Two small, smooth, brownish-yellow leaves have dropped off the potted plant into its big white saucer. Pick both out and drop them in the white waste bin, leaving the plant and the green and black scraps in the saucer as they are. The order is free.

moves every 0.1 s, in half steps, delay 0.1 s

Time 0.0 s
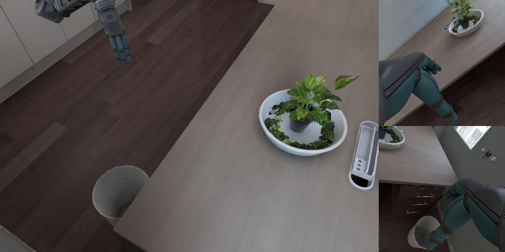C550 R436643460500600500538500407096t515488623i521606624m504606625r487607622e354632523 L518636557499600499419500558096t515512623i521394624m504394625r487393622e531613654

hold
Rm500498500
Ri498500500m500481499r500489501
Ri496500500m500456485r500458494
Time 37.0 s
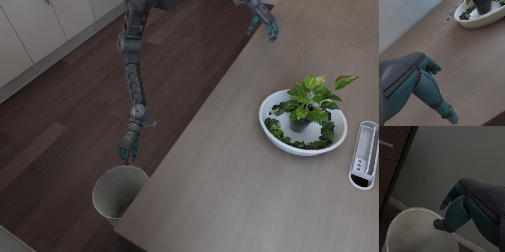C550 R425761419489590457461456419015t515526624i515567625m506544574r490540566e421689539 L573677526499600499419500558096t515512623i521394624m504394625r487393622e585654624

hold
hold
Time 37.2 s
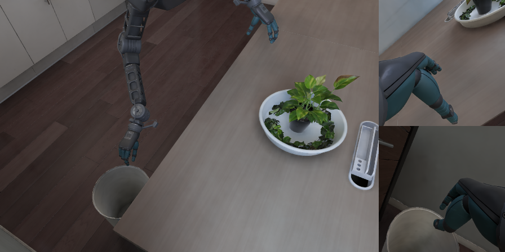C550 R425761419489590457461456419015t515526624i515567625m506544574r490540566e421689539 L573677526499600499419500558096t515512623i521394624m504394625r487393622e585654624

hold
hold
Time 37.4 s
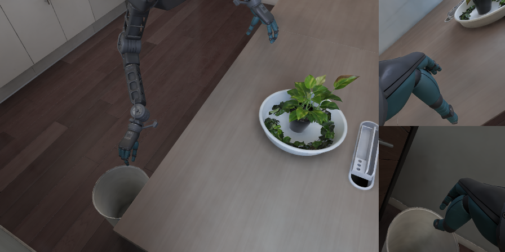C550 R425761419489590457461456419015t515526624i515567625m506544574r490540566e421689539 L573677526499600499419500558096t515512623i521394624m504394625r487393622e585654624

hold
hold
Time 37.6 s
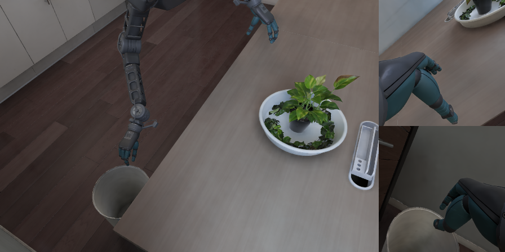C550 R425761419489590457461456419015t515526624i515567625m506544574r490540566e421689539 L573677526499600499419500558096t515512623i521394624m504394625r487393622e585654624

hold
hold
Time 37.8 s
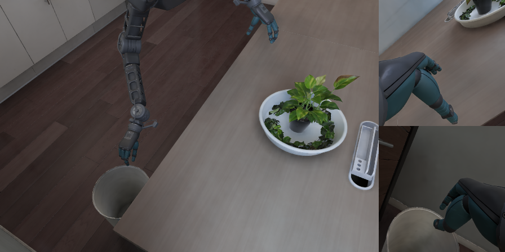C550 R425761419489590457461456419015t515526624i515567625m506544574r490540566e421689539 L573677526499600499419500558096t515512623i521394624m504394625r487393622e585654624

done
